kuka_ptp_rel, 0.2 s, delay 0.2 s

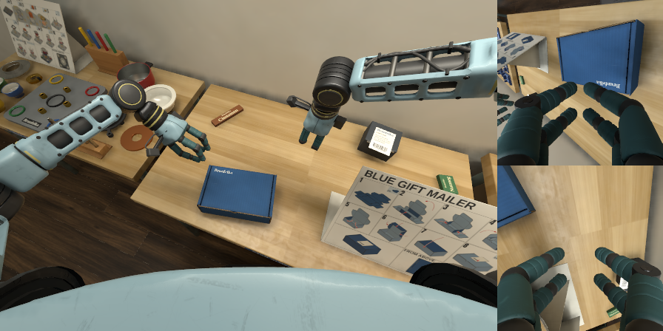R joints 110 39 -126 108 83 -66 101, 488 -196 256, 20 -13 -97, 82 -52 23, 34, tips 19 -26 131, 19 25 131, -19 25 131, -19 -25 131. L joints 49 50 -61 93 104 -75 -76, 448 127 233, -19 -62 -76, 22 73 -65, 6, tips 18 11 131, 19 -11 131, -19 -11 131, -19 11 131. Torso joints 875. Base. Head 0 60. Camera 121 -8 738, 49 0 -87, -1 -100 0

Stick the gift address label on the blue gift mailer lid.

R: PTP_REL {A1 0.02, A2 0.69, A3 -0.21, A4 0.10, A5 -0.13, A6 0.29, A7 -0.50}
R: GRIP(34.8)
L: PTP_REL {A1 0.26, A2 -0.46, A3 -0.21, A4 0.08, A5 -0.40, A6 0.04, A7 0.65}
L: GRIP(6.7)
SET_base({forward 0.0, left 0.9, turn_left -0.07})
